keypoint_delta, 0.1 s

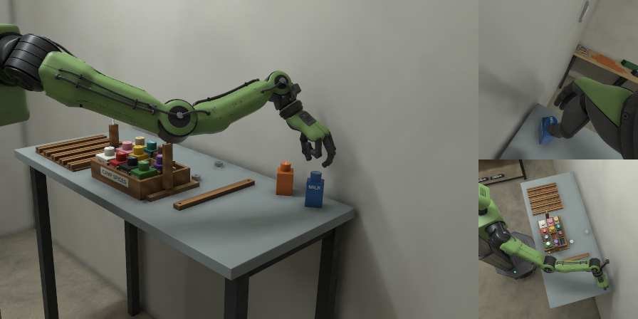R 223 421 1293, 17 97 18, 75 0 -67, 40, tips 15 20 124, 23 74 125, 7 74 125, -10 40 66. Base. Camera 557, 1 32 95, 100 -4 0

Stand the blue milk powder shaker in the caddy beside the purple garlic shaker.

R500507500497501503504501497t500500500i500500500m500500500r500500500 B500500500
